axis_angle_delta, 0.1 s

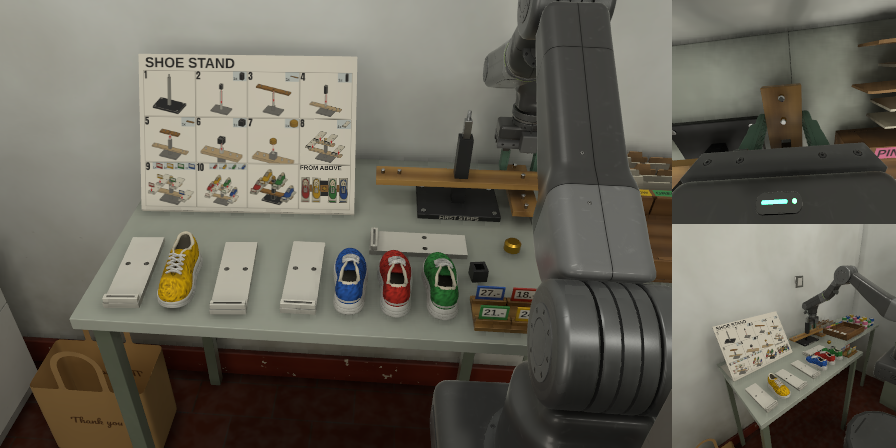R 738 -84 38, 0 0 -100, -3 -100 0, 49. Base. Camera -324 223 687, 80 5 -60, 6 -100 0

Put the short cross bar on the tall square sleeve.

position: 0.8 1.6 0.0; rotation: 0.04 -0.03 1.00 9.0; gripper: 3.8
base: 0.0 0.0 0.0
